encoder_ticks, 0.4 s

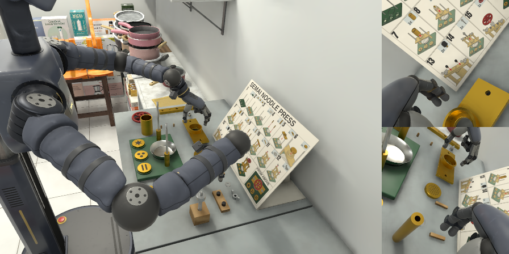R joints 64 56 -65 85 104 -67 -53, 557 -267 92, 0 0 -100, 29 96 0, 62, tips 15 8 125, 24 85 126, 6 85 126, -10 40 66, -21 39 60. L joints 65 32 -74 95 47 -64 40, 599 68 64, 1 0 -100, -91 41 -1, 73, tips 15 -3 124, 24 -91 125, 7 -91 125, -10 -40 66, -21 -39 60. Torso joints 640. Base. Camera 224 -850 726, 29 76 -57, 94 -34 4
2781,2687,1304,3018,3237,1283,1450,62,15,8,125,24,85,126,6,85,126,-10,40,66,-21,39,60,2792,2411,1204,3132,2578,1321,2502,73,15,-3,124,24,-91,125,7,-91,125,-10,-40,66,-21,-39,60,640,0,0,2048

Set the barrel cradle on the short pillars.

2781,2687,1304,3017,3237,1283,1449,62,16,9,125,24,85,126,6,86,126,-10,40,66,-21,39,60,2777,2402,1198,3112,2568,1334,2498,73,15,-3,124,24,-91,125,7,-91,125,-10,-40,65,-21,-39,60,640,0,0,2048
